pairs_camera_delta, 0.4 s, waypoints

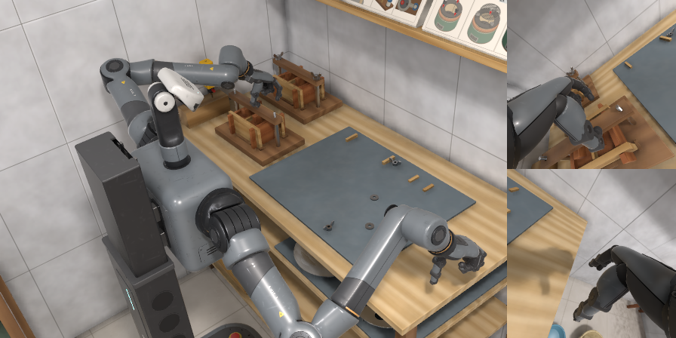R 471 238 1336, 12 79 60, 92 -31 23, 90, tips 16 -8 123, 28 97 126, 6 101 125, -13 41 67. L 44 -230 1933, 12 79 60, -80 44 -41, 37, tips 17 -11 114, 27 -85 121, 6 -44 75, -13 -40 66. Base. Camera 1163, -12 -79 -60

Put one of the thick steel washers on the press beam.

R: position x=+0 y=+0 z=+0 rotation rx=+0.0 ry=+0.0 rz=+0.0 grip=+1 thumb thumb_x=+0 thumb_y=+0 thumb_z=+0 index index_x=+0 index_y=+5 index_z=-1 middle middle_x=+0 middle_y=+0 middle_z=+0 ring ring_x=+0 ring_y=+0 ring_z=+0 | L: position x=+94 y=+55 z=-93 rotation rx=+0.2 ry=+1.0 rz=+0.2 grip=-12 thumb thumb_x=+0 thumb_y=-8 thumb_z=-7 index index_x=+0 index_y=+11 index_z=-12 middle middle_x=+0 middle_y=+0 middle_z=+0 ring ring_x=+0 ring_y=+0 ring_z=+0 | base forward=+0 left=+0 turn_left=+0.0
